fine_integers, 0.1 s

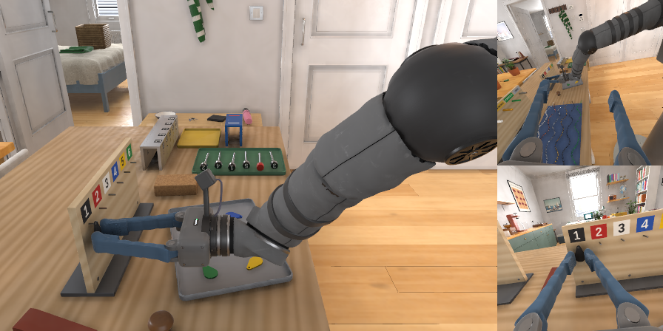R 790 -273 899, 99 11 0, 11 -99 0, 19. L 388 145 1115, 20 -96 -21, -93 -12 -35, 124. Camera 524 176 1239, 9 -90 -42, -99 -10 0
79007,-27260,89926,-21642,-1188,-21661,1902,38810,14523,111512,13435,-15701,14640,12400

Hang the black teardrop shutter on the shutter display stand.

79229,-27286,89926,-21641,-1187,-21662,1355,38810,14523,111511,13436,-15701,14640,12400
